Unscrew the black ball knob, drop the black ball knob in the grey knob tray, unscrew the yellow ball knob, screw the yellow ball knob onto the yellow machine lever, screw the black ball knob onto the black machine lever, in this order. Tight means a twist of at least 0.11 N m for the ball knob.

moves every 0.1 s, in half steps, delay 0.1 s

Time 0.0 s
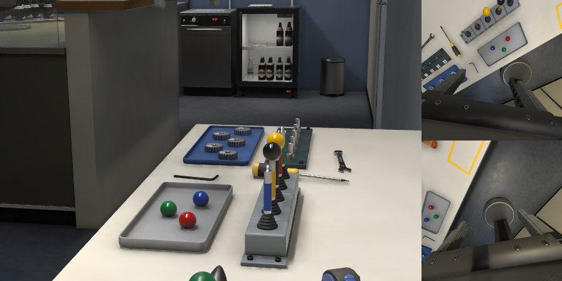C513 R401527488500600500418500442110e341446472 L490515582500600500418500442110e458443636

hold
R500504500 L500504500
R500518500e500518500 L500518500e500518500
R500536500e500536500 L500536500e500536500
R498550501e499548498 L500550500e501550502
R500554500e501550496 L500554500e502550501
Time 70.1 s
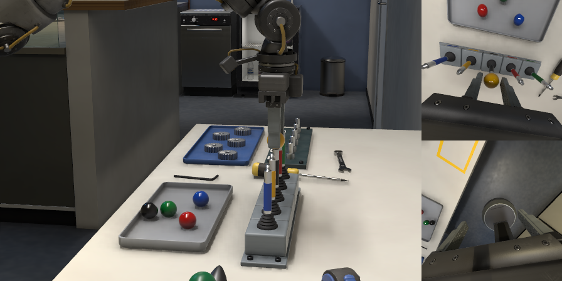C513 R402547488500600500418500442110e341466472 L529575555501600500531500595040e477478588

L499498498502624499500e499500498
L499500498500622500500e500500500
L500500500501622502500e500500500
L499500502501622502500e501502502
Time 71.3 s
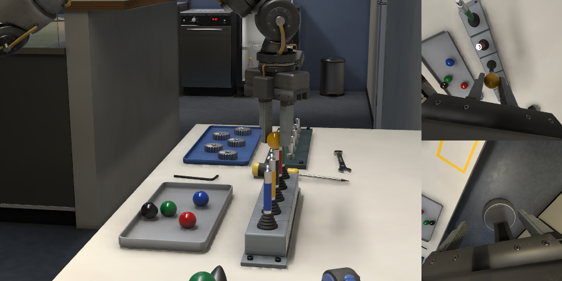C513 R401547488500600500418500442110e341466472 L529575555500600500578500438031e477478588

L500500500498376501500
L500500500499378498500
L500500500499378498500
L500500500499378498500
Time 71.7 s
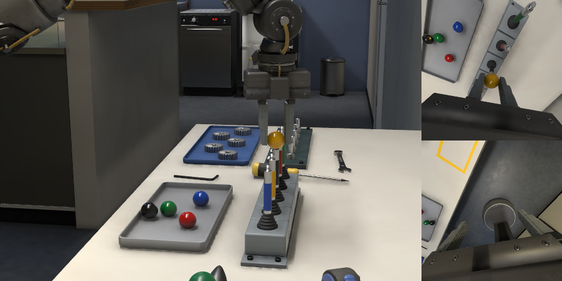C513 R401547488500600500418500442110e341466472 L529575555500600500599500517031e479482591

L500500500498376499500
L500500500499378498500e514526512
L500500500500378500500
L500500500498378501500
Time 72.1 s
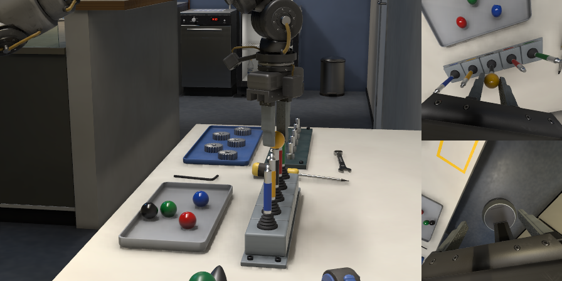C513 R401547488500600500418500442110e341466472 L529575555501600500554499584031e482486594

L500500500498378501500
L500500500500378500500e502508501
L500500500500378500500e498500501
L500500500499378498500e498496501
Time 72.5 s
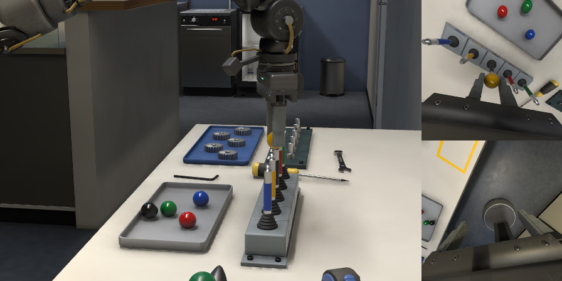C513 R401547488500600500418500442110e341466472 L529575555500600500474500596031e483490595

L500500500499376498500
L500500500500376500500e500502500
L501500502498378501500e498496501
L501500502498376499500
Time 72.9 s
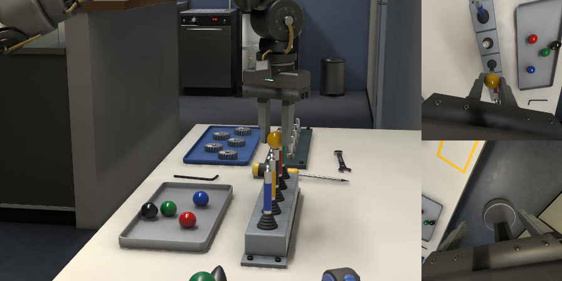C513 R401547488500600500418500442110e341466472 L529575555500600501411500545031e483490595

L501500502499376498500e501500502
L501500502500378500500e499496496
L500500500500378500500
L500500500500378500500e500502500
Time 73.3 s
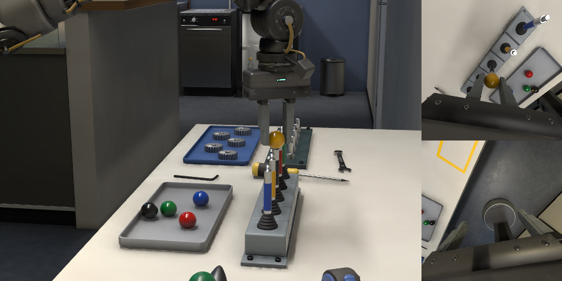C513 R401547488500600500418500442110e341466472 L529575555500600500407500463031e483490595

L500500500500376500500e499500498
L500500500500378500500
L500500500499380498500
L500500500499386498500
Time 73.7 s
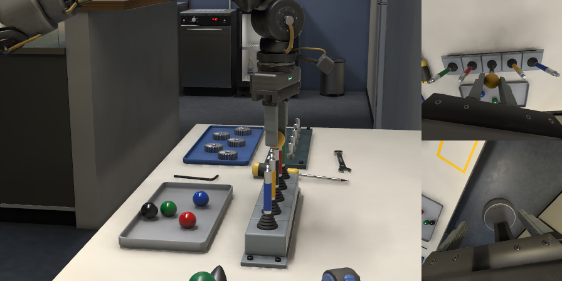C513 R401547488500600500418500442110e341466472 L529575555500600501465501406031e483490595

L498500501498422501500
hold
L500500500500494500500
hold
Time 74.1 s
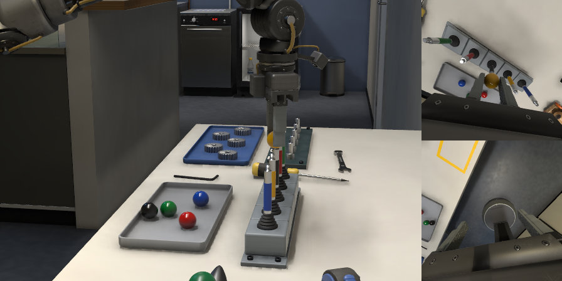C513 R402547488500600500418500442110e341466472 L529574555500600500519500402031e484493596

hold
L500500500500546500515
L500500500500594500509
L500500500500620500500
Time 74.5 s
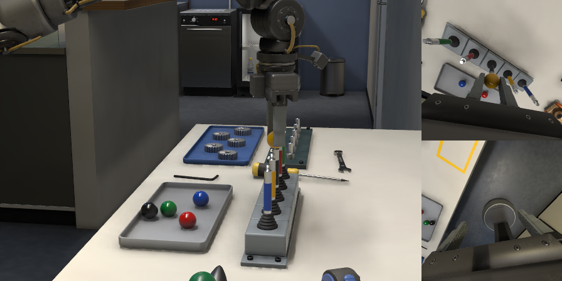C513 R401547488500600500418500442110e341466472 L529574555500600500510500400031e484492595

L500500500500622500500
L498500501500622500500
L500498500500622500500
L498498499502624499500
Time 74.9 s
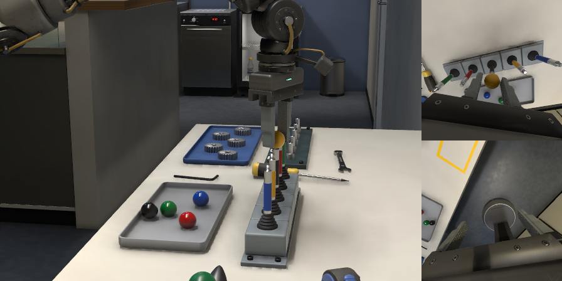C513 R401547488500600500418500442110e341466472 L529575555500600500433500425040e482488595

L500498500502622499500
L500500500500622500500
L500500500500622500500
L500498500500624500500
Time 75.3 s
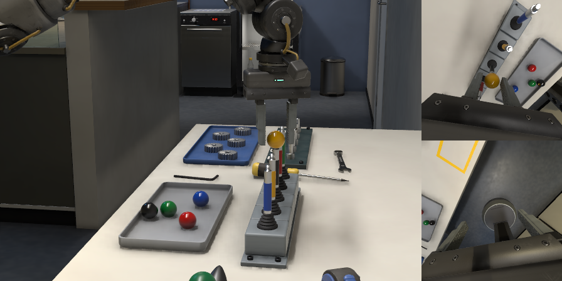C513 R401547488500600500418500442110e341466472 L529575555500600500400500499040e480484592

L498498501500624500500
L500498500500622500500
L500500500500622500500
L500500500502622499500e492490488
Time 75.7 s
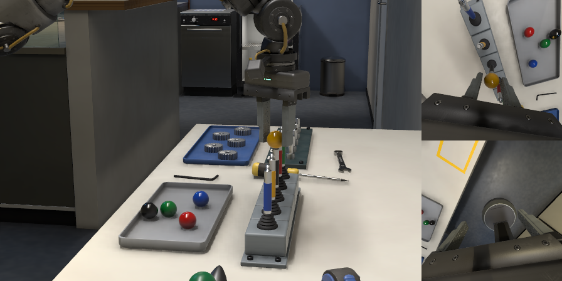C513 R401547488500600500418500442110e341466472 L529575555500600500433500574040e478480589

L498500501502622499500e496496495
L500498500500622500500e500500500
L500498500500622500500e500498500
L500500500500622500500e501500502
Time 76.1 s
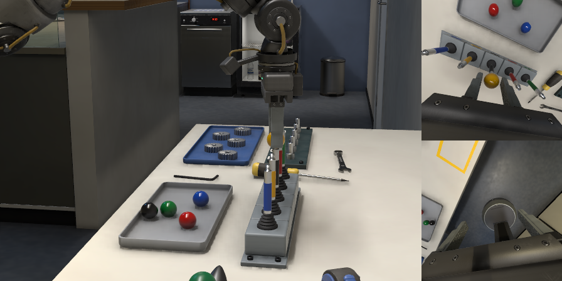C513 R401547488500600500418500442110e341466472 L529575555500600501510499599040e477478588

L500500500500622500500e500500500
L500500500500622500500e500500500
L500498500500622500500e499498498
L498498501500622500500e500500500
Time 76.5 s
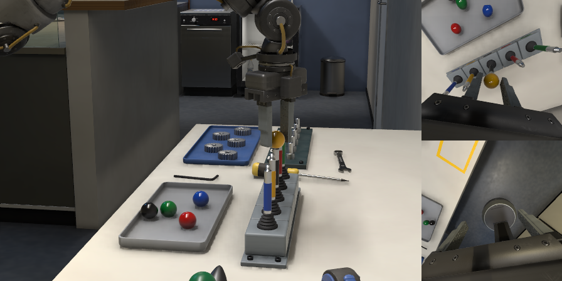C513 R401547488500600500418500442110e341466472 L529575555501600500581499559040e476478588

L498498499500622500500e500500500
L499500498500624500500e502502499
L500500500502624499500e501500498
L500500500502622499500
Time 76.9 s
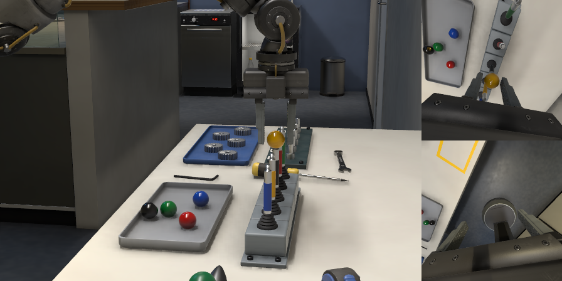C513 R401547488500600500418500442110e341466472 L529574555501600500598499479040e476478588

L500500500500606500460
L498498501500530500500e500500500
L498498501500444500500
L500500500500390500500
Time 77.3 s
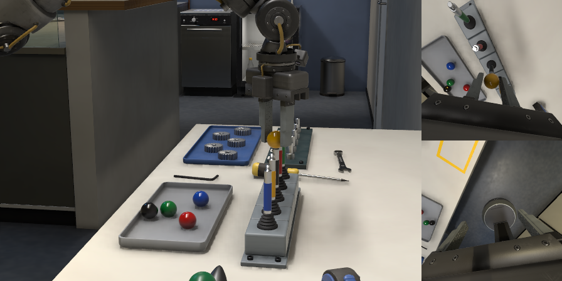C513 R401547488500600500418500442110e341466472 L529575555501600500568500426031e476477587

L500500500498376501500
L500500500498376501500
L500500500500376500500
L500500500500376500500
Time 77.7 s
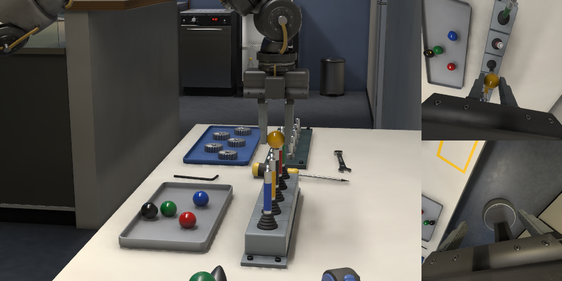C513 R401547488500600500418500442110e341466472 L529575555500600500600500495031e478480590

L500500500499376498500
L500500500499380498500e514526519
L500500500499378498500
L500500500498378501500
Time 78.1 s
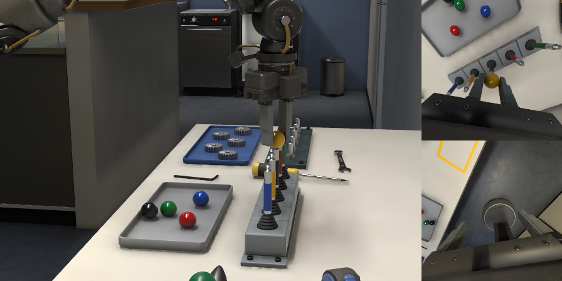C513 R401547488500600500418500442110e341466472 L529574555501600501570499571031e481485593

L500500500498378501500
L500500500500378500500
L500500500500378500500
L500500500499376498500e501502502
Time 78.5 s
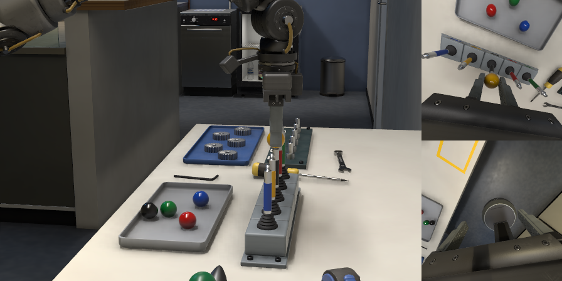C513 R401547488500600500418500442110e341466472 L529574555500600500495500600031e483489594

L500500500499378498500
L500500500499378498500e498496501
L500500500498376501500e500498500
L500500500498378501500
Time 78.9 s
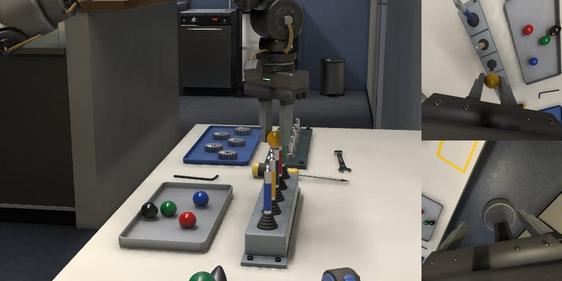C513 R401547488500600500418500442110e341466472 L529574555501600501422500563031e483490595

L500500500500378500500e499500502
L500500500500376500500
L500500500500378500500e498496501
L500500500499378498500
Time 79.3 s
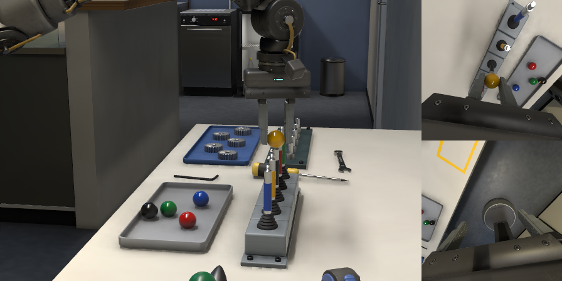C513 R401547488500600500418500442110e341466472 L529574555500600500401500484031e483490595

L500500500499378498500e498496501
L500500500500378500500
L500500500500378500500e498498501
L500500500498376501500
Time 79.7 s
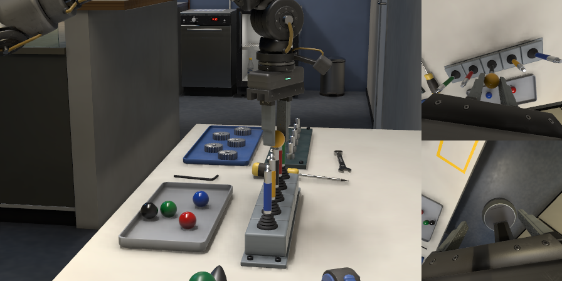C513 R401547488500600500418500442110e341466472 L529574555501600501446501416031e483490595

L500500500498386499500
L500500500500424500500
L500500500500466500500
hold
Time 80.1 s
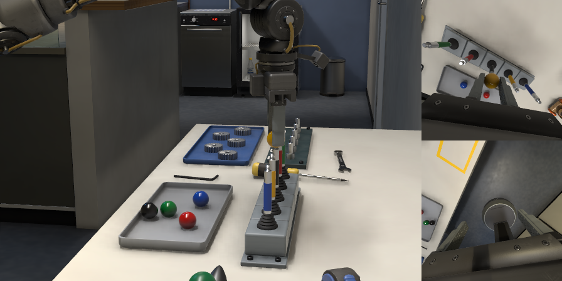C513 R401547488500600500418500442110e341466472 L529574555501600501515500401031e484491595

hold
hold
L500500500500546500514
L500500500500594500509
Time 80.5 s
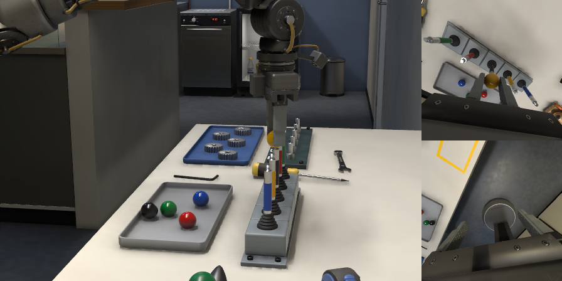C513 R401547488500600500418500442110e341466472 L529574555500600501519500402031e484492595

L500500500500620500500
L498498501500624500500
L498498501500622500500
L498498501500622500500
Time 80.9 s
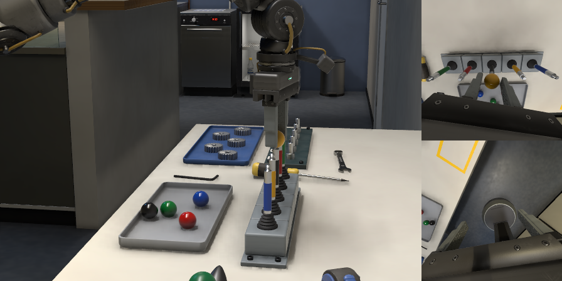C513 R401547488500600500418500442110e341466472 L529574555501600500450500414040e482488594

L500500500502622499500
L500500500502622499500
L499500498500622500500
L500498500500622500500
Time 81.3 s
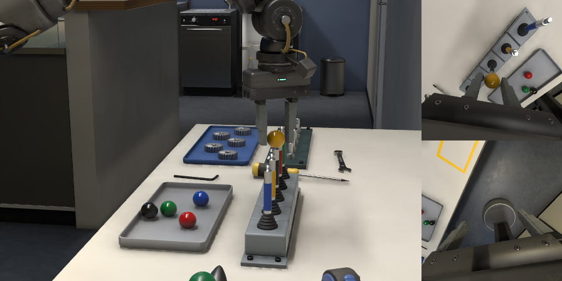C513 R401547488500600500418500442110e341466472 L529574555501600500402501479040e480484592

L500498500500622500500
L500498500502622499500
L500500500502622499500
L500500500500622500500e490488488
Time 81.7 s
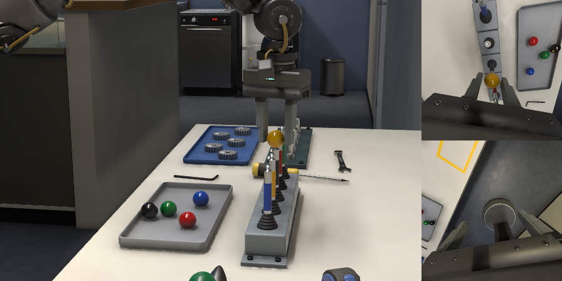C513 R401547488500600500418500442110e341466472 L529574555501600500419500559040e478480589

L498500501500622500500e495494497
L500498500500622500500e500500500
L500498500500622500500e502502501
L500500500500622500500e502502501
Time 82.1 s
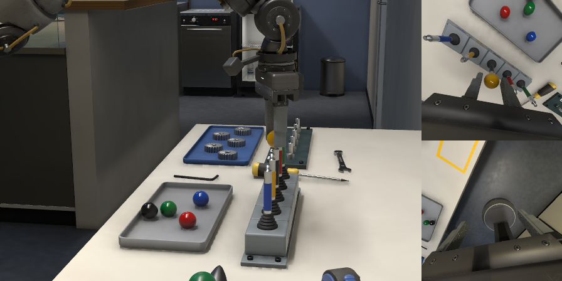C513 R401547488500600500418500442110e341466472 L529574555501600500489500599040e476478588

L500500500500622500500e499498498
L500500500502622499500e499498498
L498498501502622499500e499500498
L498500501500624500500e500500500
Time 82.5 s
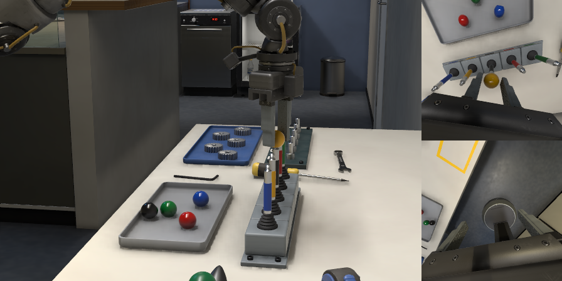C513 R401547488500600500418500442110e341466472 L529574555501600500566499575040e476478588

L500500500501622502500e501502502
L500498500500622500500e500498500
L500500500500622500500e499498498
L500500500500624500500e499500498
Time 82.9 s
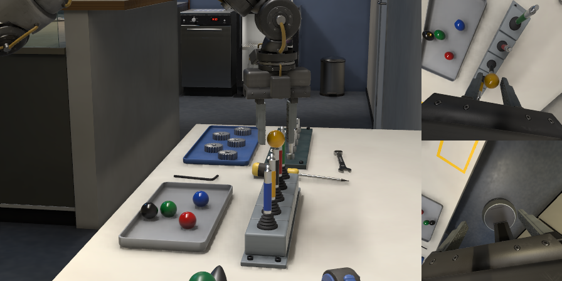C513 R401547488500600500418500442110e341466472 L529574555500600500600500501040e476478588

L499498498502624499500e499502498
L500498500502608499460
L500498500500530500500
L498500501500444500500
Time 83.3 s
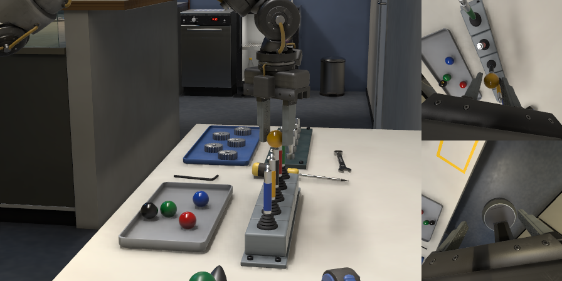C513 R401547488500600500418500442110e341467472 L529574555501600500569500428040e476477587

L500500500498390501500
L500500500498378501500
L499500498498376501500
L499500498500376500500e516524518
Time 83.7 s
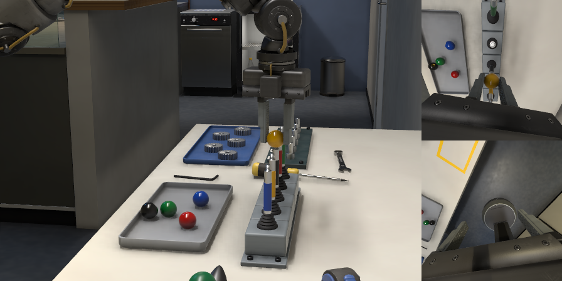C513 R401547488500600500418500442110e341466472 L529574555500600500597500474031e478480589

L499500498499378498500
L500500500499378498500
L500500500499376498500
L500500500500378500500
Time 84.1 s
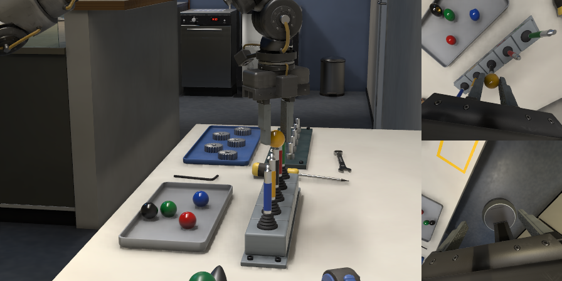C513 R401547488500600500418500442110e341466472 L529574555501600500583499555031e480484593

L502500499498378501500
L502500499499378498500
L502500499499378498500
L502500499499378498500
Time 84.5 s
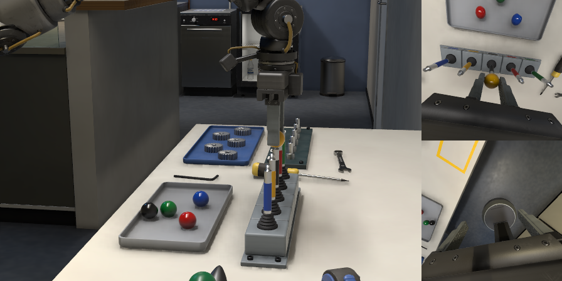C513 R401547488500600500418500442110e341466472 L529574555500600501515499599031e482488594

L502500499500380500500e501506502
L500500500498378499500e498494501
L500500500499378498500
L501500502499376498500e501500502
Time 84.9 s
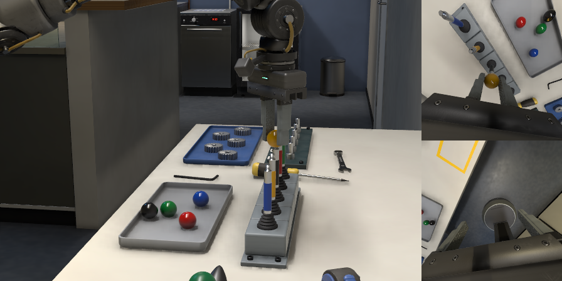C513 R401547488500600500418500442110e341466472 L529574555500600500437500578031e483489595

L501500502498378501500e500498500
L501500502498376501500
L501500502500376500500e500500500
L501500502500378500500e498496499
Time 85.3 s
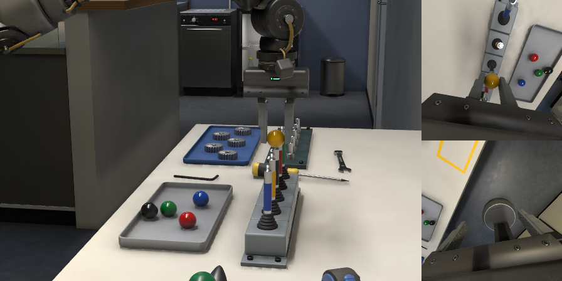C513 R401547488500600500418500442110e341466472 L529574555500600500400500505031e483489595

L501500502500378500500
L499500502500378500500e501502502
L499500502500376500500e500498500
L498500501500378500500
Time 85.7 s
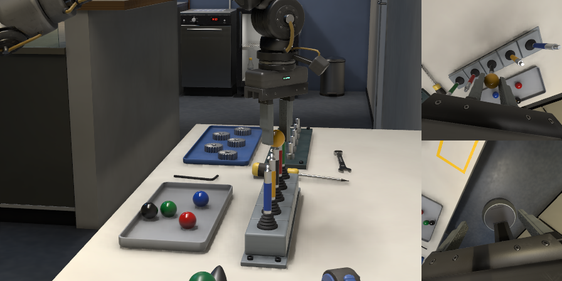C513 R401547488500600500418500442110e341466472 L529574555500600500430500429031e483490595

L498500501500378500500
L498500501500386500500
L498500501500424500500
hold
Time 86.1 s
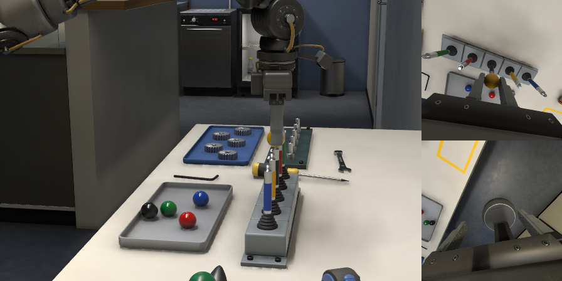C513 R402547488500600500418500442110e341466472 L529574555500600500504500400031e484491595

L498500501500494500500
hold
hold
L498500501500546500515
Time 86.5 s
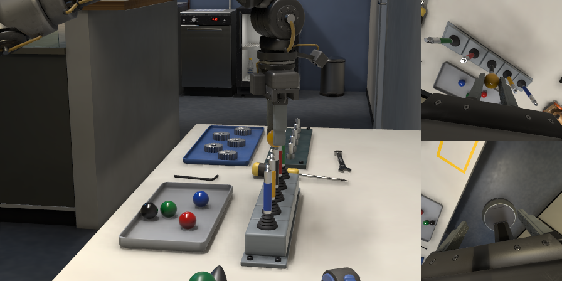C513 R401547488500600500418500442110e341466472 L529574555500600500519500402031e484492596

L498500501500594500509
L500500500500620500500
L499498498502622499500
L499498498502624499500
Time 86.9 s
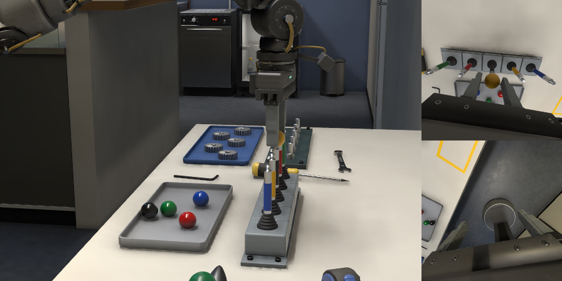C513 R401547488500600500418500442110e341466472 L529574555500600500460500408040e483490595

L500500500500622500500
L498500501501624502500
L498500501500622500500
L500498500500622500500
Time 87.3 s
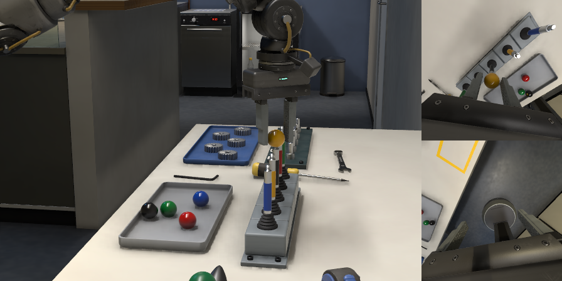C513 R401547488500600500418500442110e341466472 L529574555500600500405500469040e481485593

L500498500500622500500
L500498500502622499500
L500500500502620499500
L500500500500622500500
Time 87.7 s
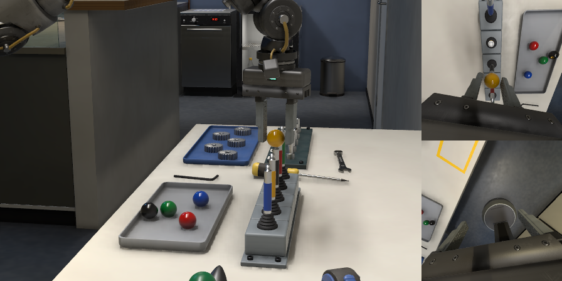C513 R401547488500600500418500442110e341466472 L529574555500600501413500550040e479481591

L500500500500624500500
L498498501500622500500e494490495
L498498501500620500500e501500502
L500500500500622500500e501502504
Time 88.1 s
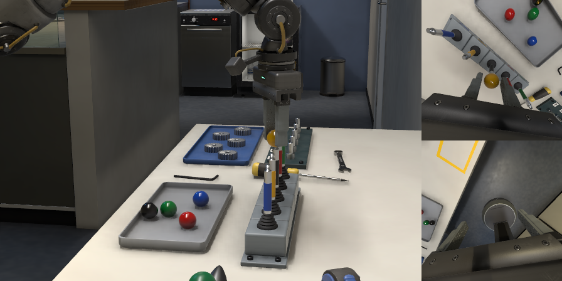C513 R401547488500600500418500442110e341466472 L529574555500600500479500598040e476478588

L502500499500622500500e499500498
L500498500500622500500e499498498
L500498500500622500500e500500500
L498500501500622500500e500500500
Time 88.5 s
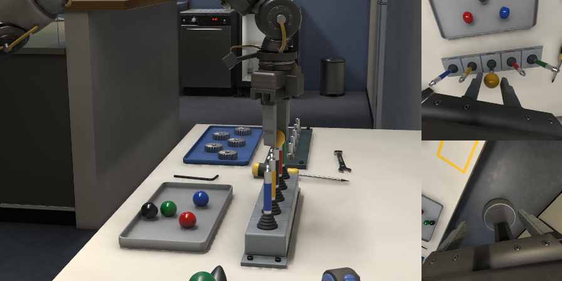C513 R401547488500600500418500442110e341466472 L529574555500600500558500581040e476478588

L500500500500622500500e501502502
L500500500502624499500e500500500
L500500500502622499500e499498498
L500500500500622500500e499498498
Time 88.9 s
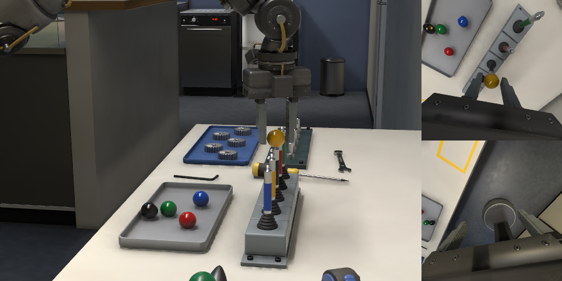C513 R401547488500600500418500442110e341466472 L529574555501600500599499510040e476478588

L500498500501622502500e500500500
L500498500501622502500
L500500500500608500460
L498500501500528500500
